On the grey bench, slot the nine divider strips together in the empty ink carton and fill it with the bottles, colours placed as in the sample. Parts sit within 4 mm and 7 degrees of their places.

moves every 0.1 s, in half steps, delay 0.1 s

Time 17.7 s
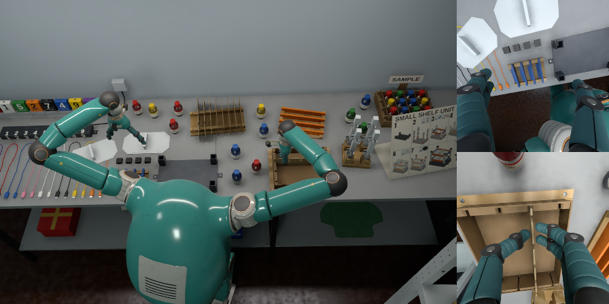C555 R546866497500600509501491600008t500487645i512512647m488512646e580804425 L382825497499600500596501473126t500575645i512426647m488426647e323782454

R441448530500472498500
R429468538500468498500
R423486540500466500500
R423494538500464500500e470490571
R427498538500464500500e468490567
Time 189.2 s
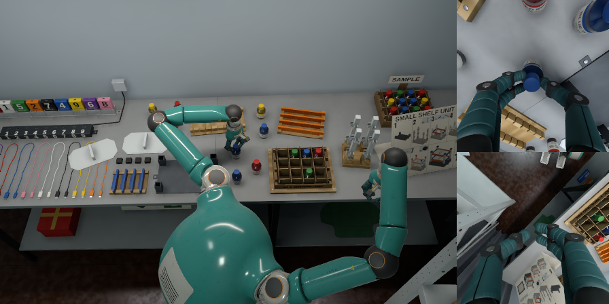C555 R614808413500600500430500572008t500487645i512511646m488512646e596778346 L494867512500600500429500430020t500520646i512482647m488482646e421801499

Li500499500
Lt500498500i500502500m500501500
Lt500494498i500505499m500502499
Lt500493498
Li500504499m500503499
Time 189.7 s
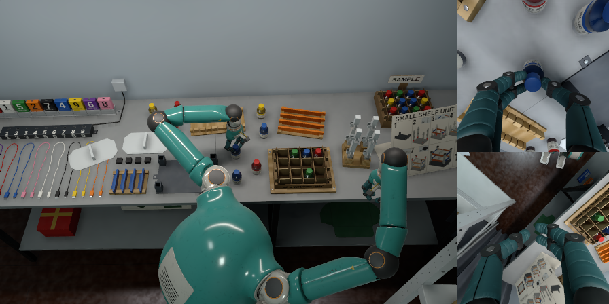C555 R614808413500600500430500572008t500487645i512511646m488512646e596778346 L494867512500600500429500430019t500520646i512483647m488485647e421801499

L500496500t500494498i500505498m500505498
L500476500t500493498i500506498m500506498
L502450500t500492498
L506424500i500506498e504506506
L514408498t500492497i500507498m500506498e518506518
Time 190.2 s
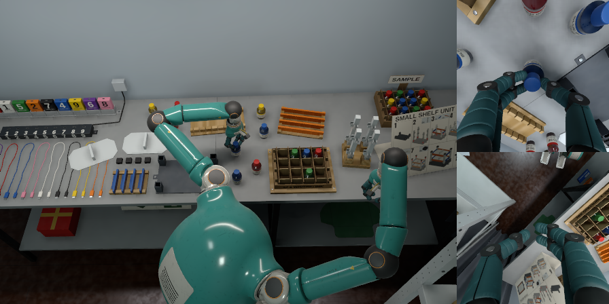C555 R614808413500600500430500572008t500487645i512511646m488512646e596778346 L494859512500600500429500430018t500519646i512483646m488485646e420801499

L542414493t500491496i500508497m500507497e545500539
L572430488t500490496i500509497m500508497
L594458486
L604482485
L607494481
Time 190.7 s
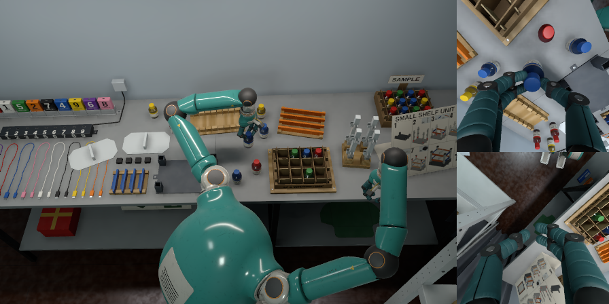C555 R614808413500600500430500572008t500487645i512511646m488512646e596778346 L511841509500600500429500430017t500518645i512483646m488485646e436801510

L607498479
L605500475
L603502469e610504519
L601500461e608502509
L595500453e606500499
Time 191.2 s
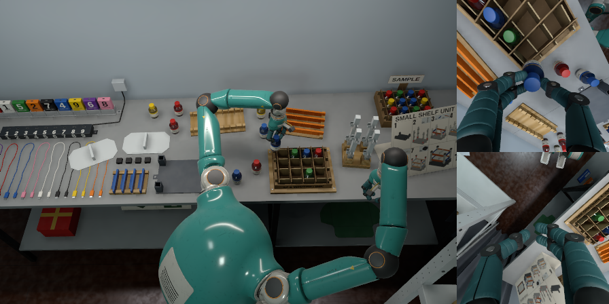C555 R614808413500600500430500572008t500487645i512511646m488512646e596778346 L540841502500600500429499430017t500518645i512483646m488485646e468802521

L582502444
L566502442
L543508455
L525512473500502498500
L512508488
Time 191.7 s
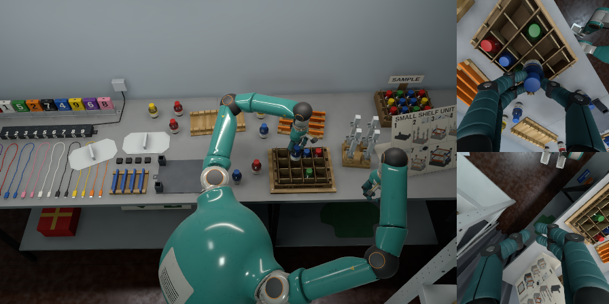C555 R614808412500600500430500572008t500487645i512511646m488512646e596778346 L558842489500600500428500430017t500518645i512483646m488485646e492803519

L502502498500500498500
hold
hold
hold
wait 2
L500514500
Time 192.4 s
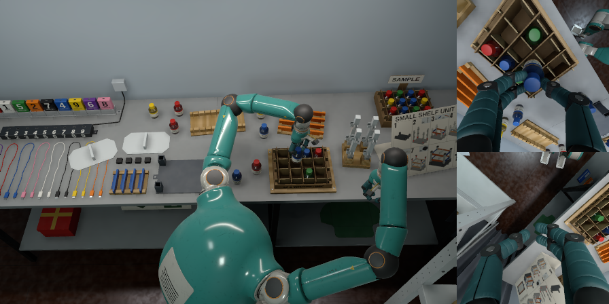C555 R614808413500600500430500572008t500487645i512511646m488512646e596778346 L559843488501600500428500430017t500518645i512483646m488485646e493803519

L498528500
L498528502
L500522502
L500520500
L500522500
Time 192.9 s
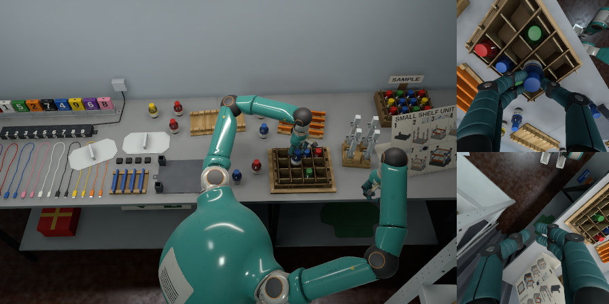C555 R614808413500600500430500572008t500487645i512511646m488512646e596778346 L559849489501600500428500430017t500518645i512483646m488485646e492805520

L500528500
L500534500
L500538500
L500538500e496504502
L500536500e496504502
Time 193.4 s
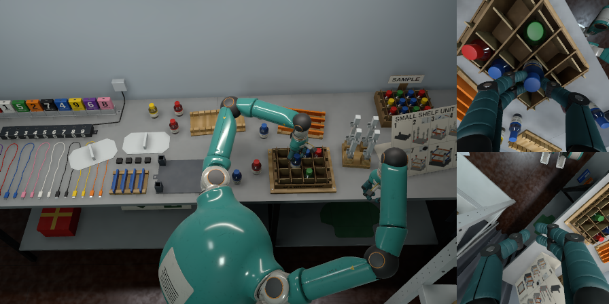C555 R614808413500600500430500572008t500487645i512511646m488512646e596778346 L559857488501600499428500430017t500518645i512483646m488485646e492809521

L500530500
L498526500
L500518500
L500510500
hold
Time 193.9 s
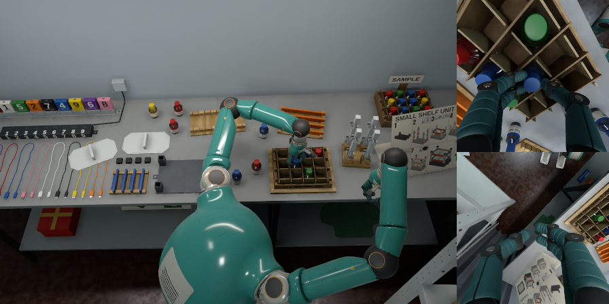C555 R614808413500600500430500572008t500487645i512511646m488512646e596778346 L559865489501600499428500430017t500518645i512483646m488485646e491811521

hold
Lt500492497i500507498m500505498
Lt500497499i500502499m500502499
Lt500501500i500499500m500499500
Lt500502500i500498500m500498500
Lt500503500i500497500m500497500
Lt500504500i500496500m500496500
Lt500507500i500493500m500490500
Lt500505500m500492500
hold
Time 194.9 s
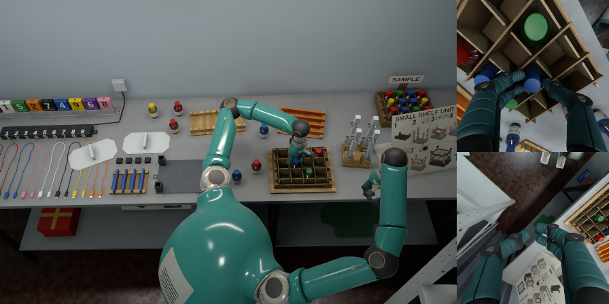C555 R614808413500600500430500572008t500487645i512511646m488512646e596778346 L559866488501600499428500430027t500524645i512479646m488480646e491811521

Lt500502500i500496501m500495501
L500498500i500496501
L496482500
L486466502i500498500m500499500
L458460503i500500499
